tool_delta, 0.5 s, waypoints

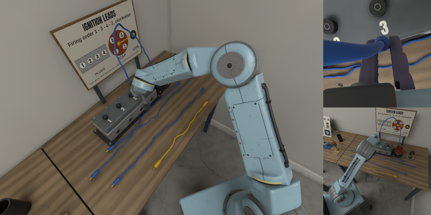R -172 537 510, -43 81 40, 71 3 70, 15. Base. Camera 711, -5 79 61, 100 6 0

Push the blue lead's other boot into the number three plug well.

R514513514499505496485 B500500500
